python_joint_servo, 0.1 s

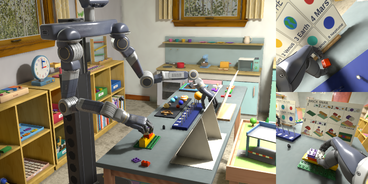R joints -10 -4 14 96 50 -57 -23, 454 -78 808, 5 57 -82, 95 22 21, 26, tips 15 25 124, 23 67 125, 6 67 125, -10 43 56, -22 42 51. L joints 51 37 -18 54 30 -56 -39, 542 530 773, 1 7 -100, -100 -9 -2, 43, tips 15 -18 124, 23 -76 126, 6 -76 125, -10 -41 66, -21 -40 59. Torso joints 590. Base. Camera 1317 -1365 1444, -56 79 -27, 82 57 -3
right.servo_j([-0.177, -0.070, 0.250, 1.684, 0.869, -0.989, -0.406])
right.gripper.move(0.026)
right.move_thumb(0.015, 0.025, 0.124)
right.move_index(0.023, 0.067, 0.125)
right.move_middle(0.006, 0.067, 0.125)
right.move_ring(-0.010, 0.043, 0.056)
right.move_little(-0.022, 0.042, 0.051)
left.servo_j([0.892, 0.654, -0.313, 0.938, 0.531, -0.984, -0.682])
left.gripper.move(0.043)
left.move_thumb(0.015, -0.018, 0.124)
left.move_index(0.023, -0.076, 0.126)
left.move_middle(0.006, -0.076, 0.125)
left.move_ring(-0.010, -0.041, 0.066)
left.move_little(-0.021, -0.040, 0.059)
torso.move(0.590)
base.move(0.000, 0.000, 0.000)

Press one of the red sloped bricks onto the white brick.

right.servo_j([-0.189, -0.054, 0.236, 1.692, 0.800, -0.998, -0.353])
right.gripper.move(0.012)
right.move_thumb(0.017, 0.045, 0.118)
right.move_index(0.022, 0.056, 0.122)
right.move_middle(0.006, 0.058, 0.122)
right.move_little(-0.021, 0.041, 0.051)
left.servo_j([0.887, 0.654, -0.309, 0.896, 0.547, -0.947, -0.714])
left.gripper.move(0.032)
left.move_thumb(0.015, -0.025, 0.124)
left.move_index(0.023, -0.068, 0.126)
left.move_middle(0.006, -0.068, 0.125)
